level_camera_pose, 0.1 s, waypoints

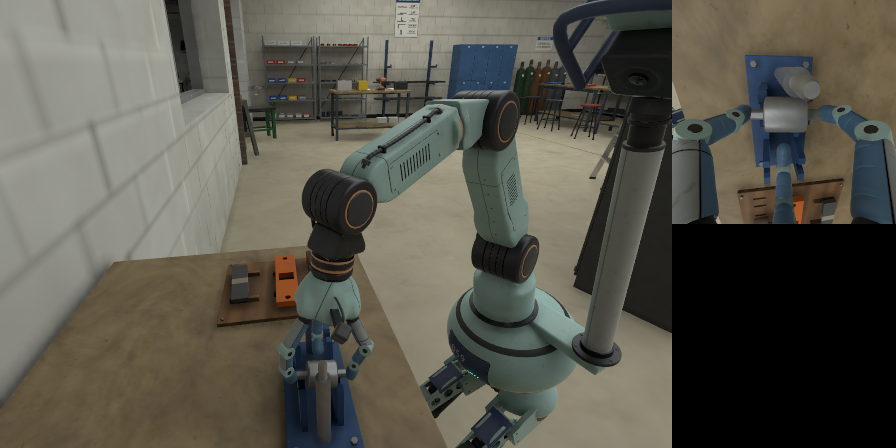R -25 410 403, -11 99 -9, -94 -8 33, 66, tips 0 -48 147, 42 27 147, -21 12 143. Base. Camera 516, 0 41 91, 100 0 0
R494603351489599491406492533066t500500500i500500500m500500500 B500500500

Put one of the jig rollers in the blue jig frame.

R494603351495599491406499533051t500515498i486480496
